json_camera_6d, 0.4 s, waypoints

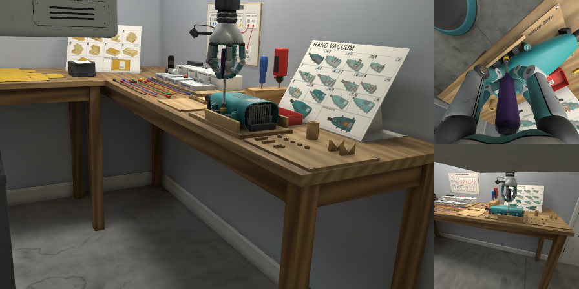R 25 -211 1351, -2 96 29, 90 -11 43, 19, tips 0 -19 146, 19 -6 146, 10 14 145, -9 13 144, -16 -5 145. Base. Camera 1179, 4 -96 -27
{"arm": {"position": [0.025, -0.211, 1.351], "rotation": [-0.444, -0.267, 0.855, 0.896, -0.109, 0.431], "gripper": 0.019, "thumb": [0.000, -0.019, 0.146], "index": [0.019, -0.006, 0.146], "middle": [0.010, 0.014, 0.145], "ring": [-0.009, 0.013, 0.144], "little": [-0.016, -0.005, 0.145]}, "base": [0.000, 0.000, 0.000]}

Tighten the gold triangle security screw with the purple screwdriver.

{"arm": {"position": [0.024, -0.211, 1.349], "rotation": [0.340, -0.250, 0.907, 0.940, 0.099, -0.325], "gripper": 0.004, "thumb": [0.001, 0.001, 0.134], "index": [-0.011, -0.004, 0.126], "middle": [-0.001, -0.003, 0.132], "ring": [0.000, 0.000, 0.134], "little": [0.004, -0.001, 0.133]}, "base": [0.000, 0.000, 0.000]}
